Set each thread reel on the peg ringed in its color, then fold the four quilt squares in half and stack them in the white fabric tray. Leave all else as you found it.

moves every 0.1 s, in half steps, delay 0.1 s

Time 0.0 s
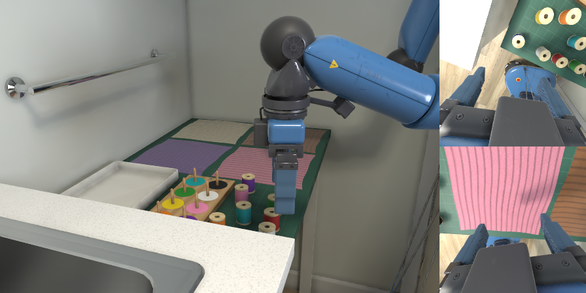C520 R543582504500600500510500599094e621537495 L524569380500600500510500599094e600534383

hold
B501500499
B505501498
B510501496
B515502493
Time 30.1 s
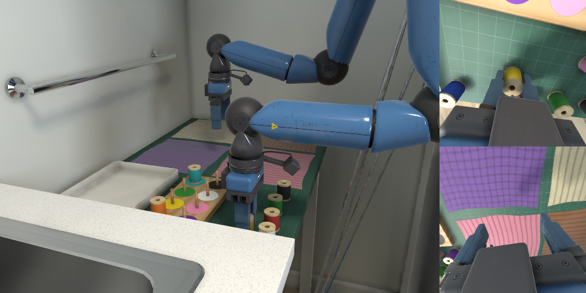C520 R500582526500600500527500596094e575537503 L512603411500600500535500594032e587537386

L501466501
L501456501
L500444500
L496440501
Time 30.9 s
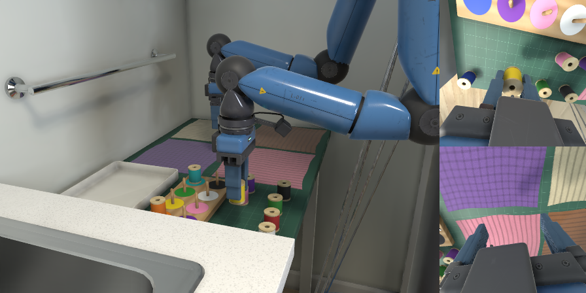C520 R500582526500600500527500596094e575537503 L505585416500600500535500594032e578539388

L444500537
L446500538
L446498538
L444498537
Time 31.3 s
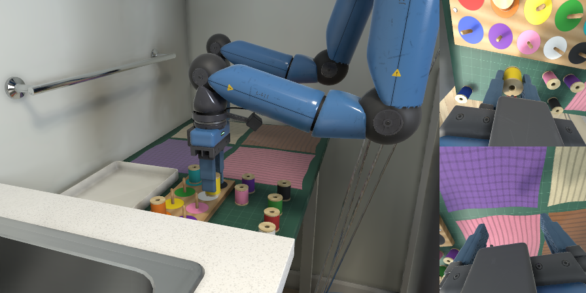C520 R500582526500600500527500596094e575537503 L492585424500600500535500594032e565540394

L444498537
L444500537
L444500537
L447498537
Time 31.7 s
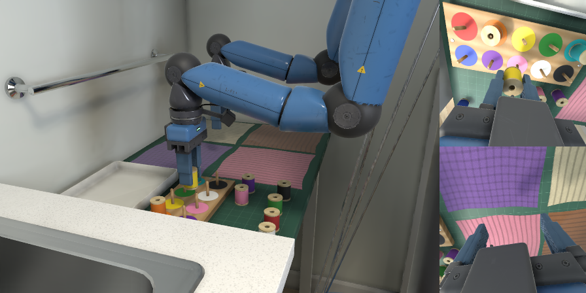C520 R500582526500600500527500596094e575537503 L480585432500600500535500594032e551538400

L453500532
L462506526
L477512516
L491514505
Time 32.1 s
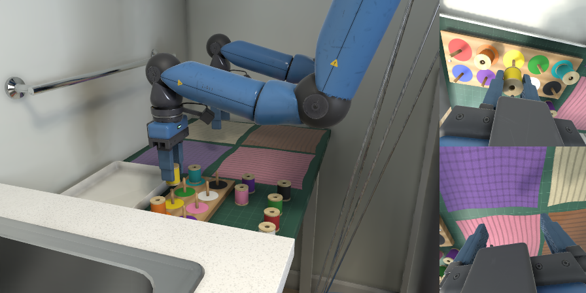C520 R500582526500600500527500596094e575537503 L471586438500600500535500594032e543535404

L497510500
hold
hold
hold
hold
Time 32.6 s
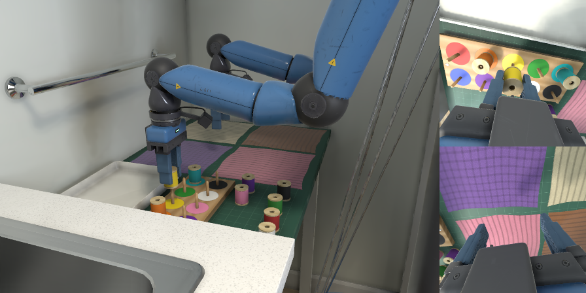C520 R500582526500600500527500596094e575537503 L471588438500600500535500594032e543535404

L501500501
L501504501
L501506499
L501506499
L500508500
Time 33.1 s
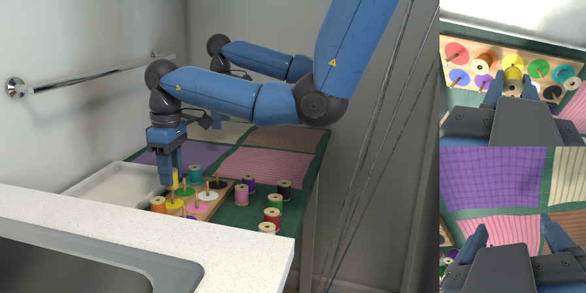C520 R500582526500600500527500596094e575537503 L471589438500600500535500594032e543535404

L500510500
L500510500
L500510500
L500510500
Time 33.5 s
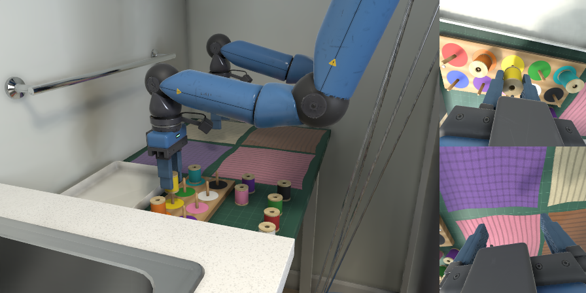C520 R500582526500600500527500596094e575537503 L471591438500600500535500594032e543535404

L500510500
L500510500
L500510500
L500508500
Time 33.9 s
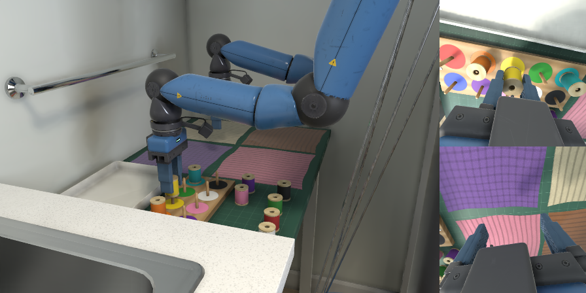C520 R500582526500600500527500596094e575537503 L471594438500600500535500594032e543535404

L500508500
L501510499
L501510499
L500510500
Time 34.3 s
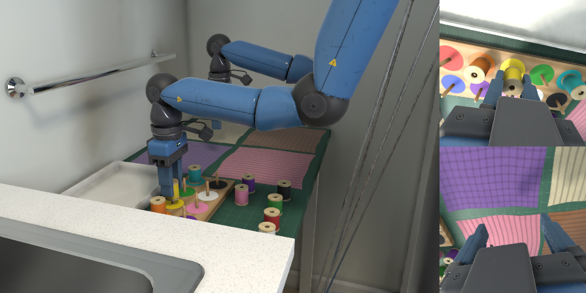C520 R500582526500600500527500596094e575537503 L471596438500600500535500594032e543535404

L500510500
L500510500
L500508500
L500508500
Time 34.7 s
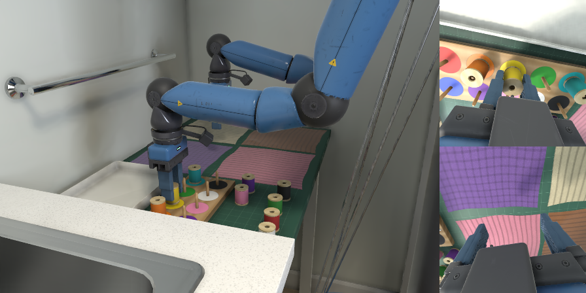C520 R500582526500600500527500596094e575537503 L471598438500600500535500594032e543535404

L500506500
L500504500
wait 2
L501500501500500500513
hold
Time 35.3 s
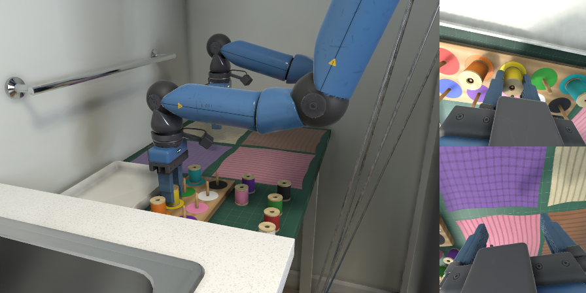C520 R500582526500600500527500596094e575537503 L471599438500600500535500594032e543535404

hold
hold
hold
hold
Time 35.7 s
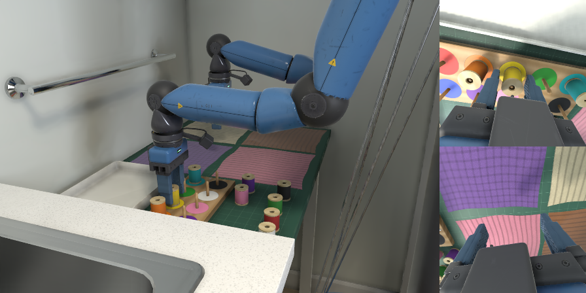C520 R500582526500600500527500596094e575537503 L471599438500600500535500594045e543535404

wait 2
L499490499
L499480499
L500468500
L504458499
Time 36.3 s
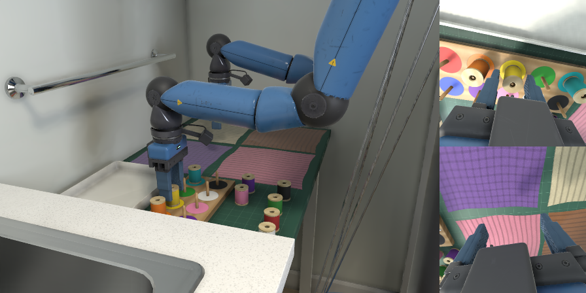C520 R500582526500600500527500596094e575537503 L471595438500600500535500594045e543535404

L514452498
L529456496
L546474494
L560494492
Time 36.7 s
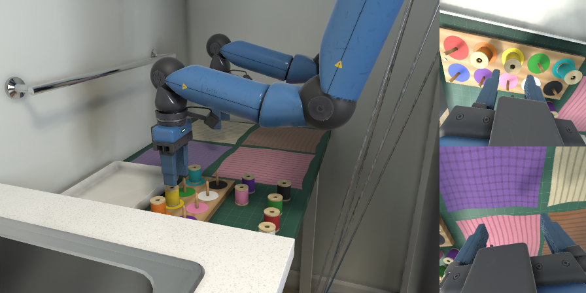C520 R500582526500600500527500596094e575537503 L477587437500600500535500594045e548537402

L566502492
L566502492
L566502492
L566504492
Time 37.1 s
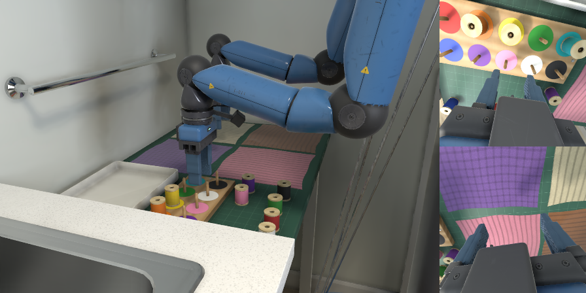C520 R500582526500600500527500596094e575537503 L491587436500600500535500594045e561539397

L566504492
L566502492
L566502492
L566502492
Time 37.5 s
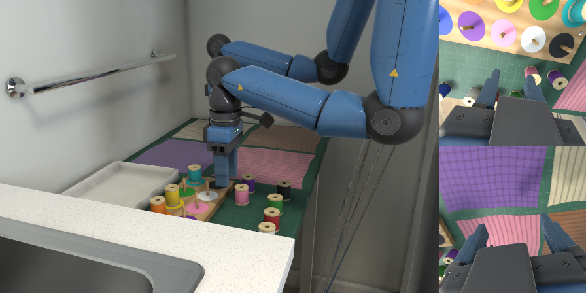C520 R500582526500600500527500596094e575537503 L506588434500600500535500594045e572540390

L566502492
L566502492
L566502492
L563504492
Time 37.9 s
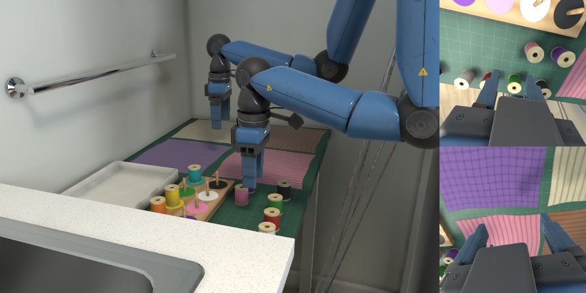C520 R500582526500600500527500596094e575537503 L521588432500600500535500594045e582538381

L551514494
L537524496
L519524497
L507520499
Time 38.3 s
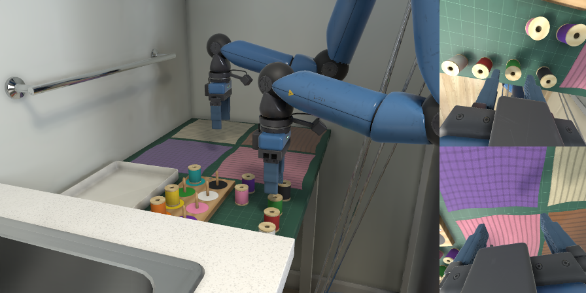C520 R500582526500600500527500596094e575537503 L529592431500600500535500594045e586536375

L501512501
L500504500
hold
hold
L500504500
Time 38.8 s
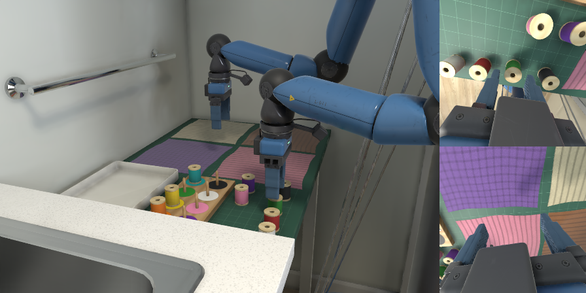C520 R500582526500600500527500596094e575537503 L529594431500600500535500594045e586536375

L500512500
L500520500
L501526501
L501528501
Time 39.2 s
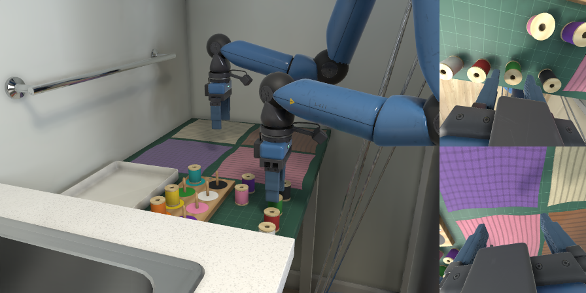C520 R500582526500600500527500596094e575537503 L529597431500600500535500594045e586536375

L500528500
L500522500
L500514500
L500508500
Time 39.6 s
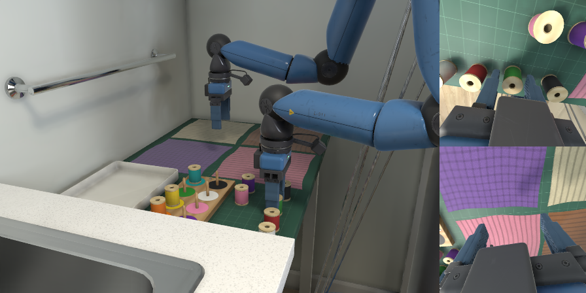C520 R500582526500600500527500596094e575537503 L529603431500600500535500594045e585536375

hold
hold
hold
L503498500500500500482
hold
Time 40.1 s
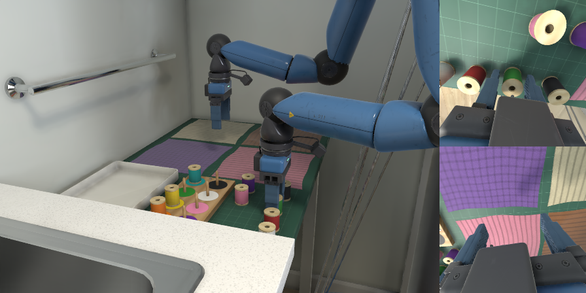C520 R500582526500600500527500596094e575537503 L529603431500600500535500594045e585536375

L500500500
hold
hold
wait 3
L500490500
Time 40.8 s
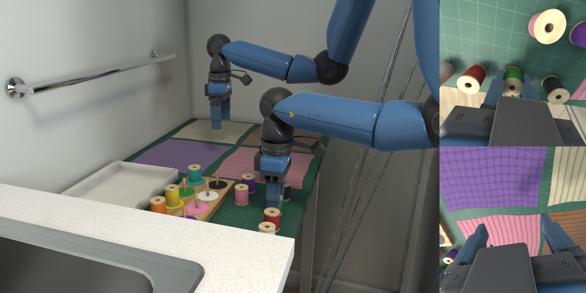C520 R500582526500600500527500596094e575537503 L529603431500600500535500594031e585536375

L500480500
L500466500
L500454500
L500444500
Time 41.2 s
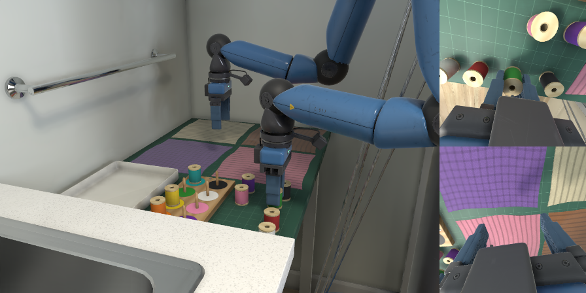C520 R500582526500600500527500596094e575537503 L529596431500600500535500594031e586536374

L496440501
L477448510
L458464516
L445482523
